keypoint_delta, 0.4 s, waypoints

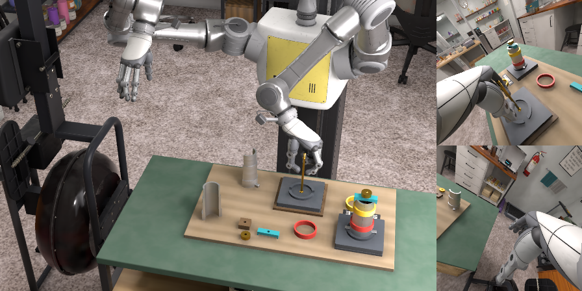R -228 908 1579, 0 100 0, -40 0 -92, 104, tips 9 -10 133, 25 112 135, 7 113 135, -11 113 131. L 221 1071 1382, -2 98 -20, -89 7 45, 5, tips 17 -35 122, 18 -66 124, 7 -47 80, -11 -44 71. Base. Camera 2029, -1 58 82, 100 1 0

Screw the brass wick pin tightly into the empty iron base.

R502500496501500501501500501t500500500i500500500 L499500497510500495505501505t500500500i500500500m500500500r500500499 B500500500
